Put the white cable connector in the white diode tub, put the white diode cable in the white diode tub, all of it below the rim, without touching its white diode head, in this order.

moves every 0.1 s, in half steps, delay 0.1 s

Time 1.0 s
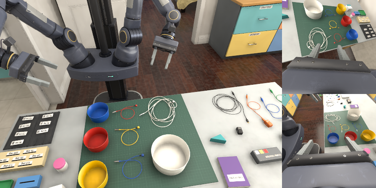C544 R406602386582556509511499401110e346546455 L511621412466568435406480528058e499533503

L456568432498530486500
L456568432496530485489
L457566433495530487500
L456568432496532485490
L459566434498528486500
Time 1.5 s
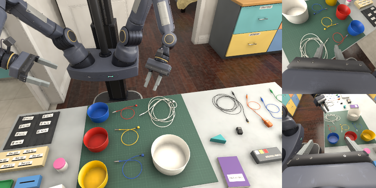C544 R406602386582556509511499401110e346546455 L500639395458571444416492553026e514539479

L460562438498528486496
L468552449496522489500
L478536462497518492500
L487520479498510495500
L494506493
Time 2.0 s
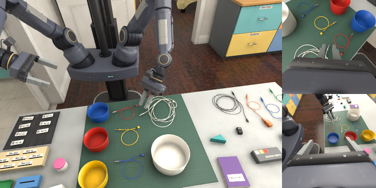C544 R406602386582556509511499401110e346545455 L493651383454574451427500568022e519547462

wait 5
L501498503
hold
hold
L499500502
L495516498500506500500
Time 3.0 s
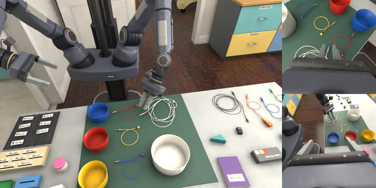C544 R406602386582556509512499401110e346546455 L493651383455574451427500568022e519547462

L487532494500512500500
L488538493500514500500
L492534494500510500500
L496530498
L497524501
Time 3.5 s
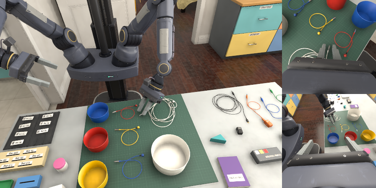C544 R406602386582556509512499401110e346546455 L491660381451574455433500574022e522554454

L499514502
hold
hold
L499502502500500500478
hold
hold
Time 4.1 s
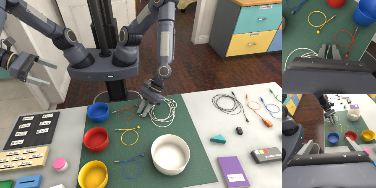C544 R406602386582556509512499401110e346546455 L491661381450574455433500574020e523555454

hold
hold
hold
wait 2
L501474498
L503446493500498500500
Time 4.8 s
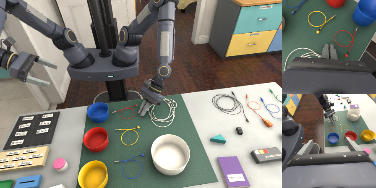C544 R406602386582556509512499401110e346546455 L491661381450574455433500574006e523554454

L512426473500486500500
L522426451500474500500
L528432432500466500500
L531438424500462500500
L538448414500460500500
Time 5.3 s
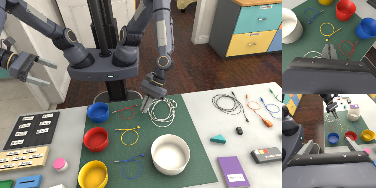C544 R406602386582556509512499401110e346546455 L495644370460574447420499560006e514546457

L541462409501462498500
L544478401501462498500
L544488397501462498500
L545496398501464498500
L545498398501464498500
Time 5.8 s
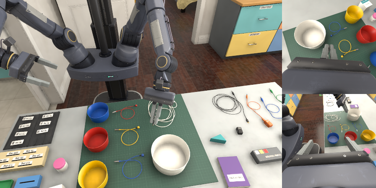C544 R406602386582556509511499401110e346545455 L508638342482576437404499527006e503551443

L546504402501464498500
L542514409501464498500
L532532429503468499500
L522550451503474499500
L514566473503478499500
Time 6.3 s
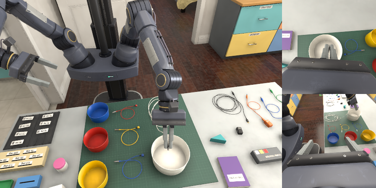C544 R406602386582556509511499401110e346545455 L517643321501577437400500499006e492565425

L509574489502482501500
L506566496502486501500
L504554500503490499514
L502528501503494499500
hold
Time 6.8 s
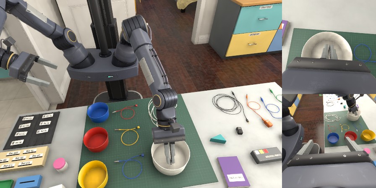C544 R406602386582556509511499401110e346545455 L519658319508579439401500488006e488574419

hold
hold
hold
hold
hold
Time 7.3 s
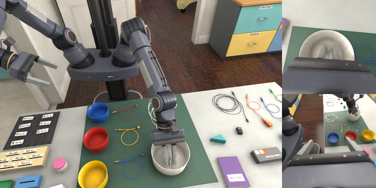C544 R406602386582556509512499401110e346545455 L519658319508579439401500487020e488574419

hold
hold
hold
hold
hold
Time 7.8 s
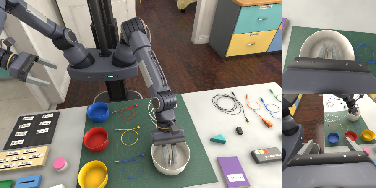C544 R406602386582556509512499401110e346545455 L519658319508579439401500487020e488574419

L498494504
L498472510498502499500
L497442516497504501500
L497418527497504501500
L493408541498506499500
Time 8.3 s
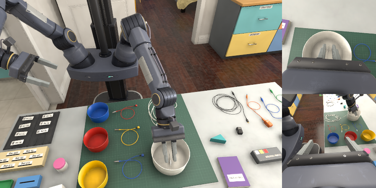C544 R406602386582556509512499401110e346545455 L518651321507578438401500489020e488567423

L489424565498508499500
L483450587500508500500
L481474603499508502500
L479492607497508501503
L480508609498508499500
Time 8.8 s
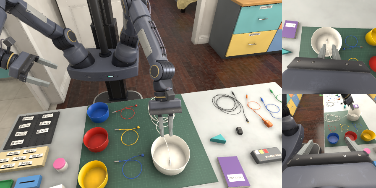C544 R406602386582556509512499401110e346545455 L514637340503577436400500495020e492548443

L480518609498510499508
L480526605497510501500
L480532605499510502505
L479534598500508500500
L482532586500508500500
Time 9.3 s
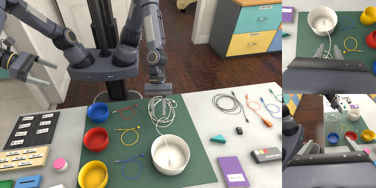C544 R406602386582556509512499401110e346546455 L509643367498576435400500504033e507541461

L482532584497508501505
L483532587497510501500e572518554
L481528581497508501500e556516547
L482522566497506501500e539512535
L490514542497504501500
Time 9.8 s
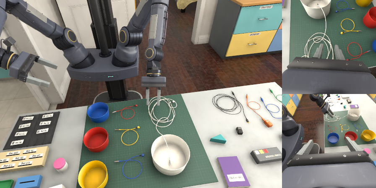C544 R406602386582556509512499401110e346546455 L504650388493575434401500510038e523545474

L496506520
L498500505500502500503
hold
hold
hold
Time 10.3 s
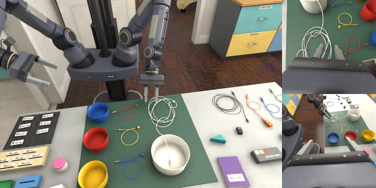C544 R406602386582556509512499401110e346546455 L503652391492574433401500512039e524546475

hold
hold
L500516496
L498532490
L496538489
L497532492
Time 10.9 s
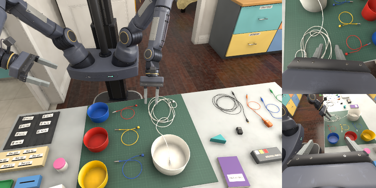C544 R406602386582556509511499401110e346546455 L503657390492574433401500512041e528550470

L499526497
L500524500
L499514502
hold
hold
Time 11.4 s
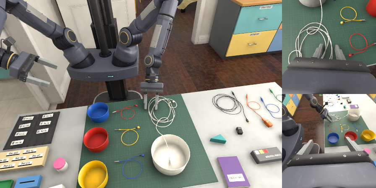C544 R406602386582556509512499401110e346545455 L503662389492574433401500512041e532554467

L499502502502500501496
hold
hold
L499502502500500500496
hold
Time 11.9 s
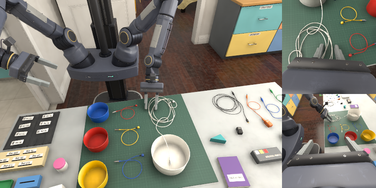C544 R406602386582556509512499401110e346546455 L503662389492574433401500512034e531554467

L499502502500500500496
hold
L499502502500498500496
hold
L502502501502500501496
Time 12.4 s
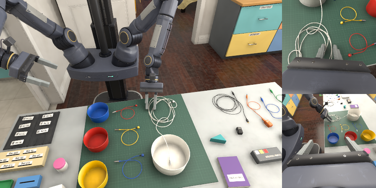C544 R406602386582556509512499401110e346546455 L503662389492574433401500512027e531554466

hold
L499502502500500500496
hold
L497502501500500500496
hold
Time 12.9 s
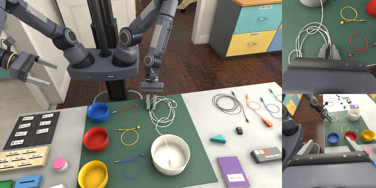C544 R406602386582556509512499401110e346546455 L503662389492574433401500512016e531554467

L499502502500500500496
hold
L502502501500500500497
L502502501502500501497
L502502501502500501497
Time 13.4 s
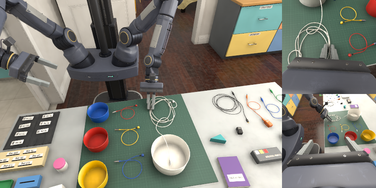C544 R406602386582556509512499401110e346546455 L503662389492574433401500512006e531554467

hold
L497502503500500500497
hold
hold
hold
hold
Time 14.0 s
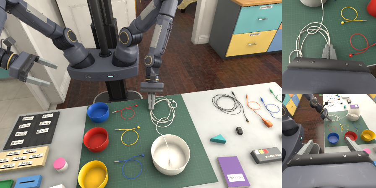C544 R406602386582556509512499401110e346546455 L503662389493574433401500511002e531554467

L498472499500500500505
L502440495
L510408483
L515400476497498501500
L517398472496498500505
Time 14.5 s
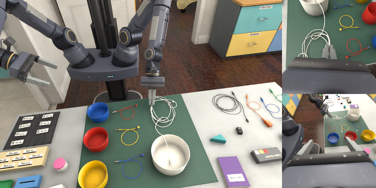C544 R406602386582556509512499401110e346546455 L505646386493574433401500511003e520543475

L514406473496498500500
L512410473497498501500
L515406472497496501500
L519398467496496498500
L520392461496496498500
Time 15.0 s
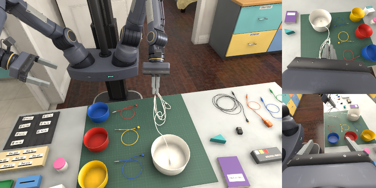C544 R406602386582556509512499401110e346546455 L509622378494572431400500508003e506535483

L518396455496496500500
L516396448496494500500
L514400443
L511404435497496501500e499504467
L509408430496496500500
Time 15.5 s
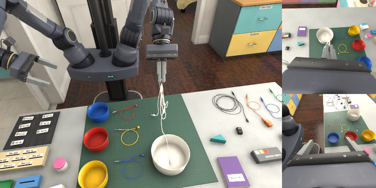C544 R406602386582556509511499401110e346546455 L513596364496570429400500505003e505535481

L512416424496494500500
L510424419496496500500
L509434414496496500500
L510448413494494499500
L510462413494494499500
